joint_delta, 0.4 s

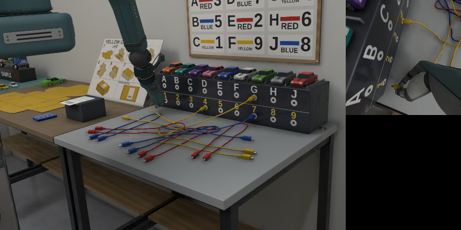R joints -41 77 80 -2 137, 534 431 39, 29 79 -54, 14 -59 -79, 0, tips 16 36 124, 17 56 126, 7 45 63. Torso joints 809. Base. Camera -28 -909 407, 41 87 -28, 89 -44 -7

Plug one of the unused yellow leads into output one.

R504515467520502501t502511496i501488495m500500500 B500500500
